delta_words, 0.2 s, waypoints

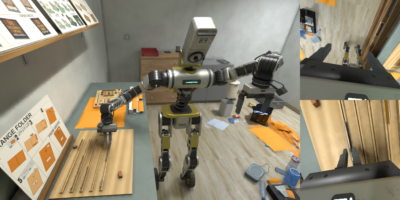R -242 700 735, 2 94 -34, -100 0 -7, 15. L 455 377 609, 0 100 0, -100 0 -9, 110. Base. Camera 1603, 1 48 88, 100 -2 0

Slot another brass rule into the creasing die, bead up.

R down 2 tipaway 0 L right 0 B500500500
